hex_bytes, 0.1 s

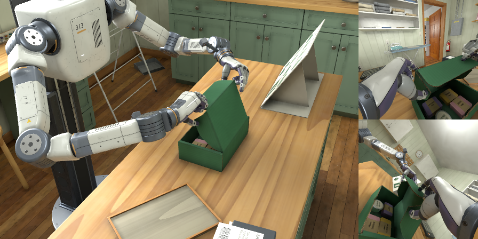R 44 630 1006, 58 67 46, 36 -72 59, 41, tips 15 8 124, 15 86 125, 6 43 74, -10 40 66, -22 39 60. L 167 642 1163, -14 70 -70, -70 44 57, 41, tips 16 -9 125, 15 -86 125, 6 -44 75, -10 -40 66, -21 -39 59. Base. Camera 1624, -2 55 84, 100 3 0

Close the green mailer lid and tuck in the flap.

8797C481E7ED7DB7469338008008008008008008008008008008008008008008008058728078C07D08959307F4801807800800800800800800800800800800800800800800800
